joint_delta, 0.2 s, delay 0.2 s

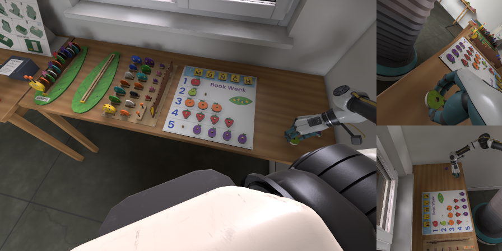R joints -26 72 65 125 -69 -115, 190 -579 808, 0 0 -100, 36 93 0, 35, tips 15 21 124, 23 73 126, 6 71 125, -10 41 59, -21 40 53. Torso joints 411. Base. Camera 54 -31 1497, 46 -18 -87, -36 -93 0

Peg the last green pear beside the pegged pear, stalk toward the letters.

R596444650339580788485t501515497i499491498m500493498r500501498l500501499 B500500500
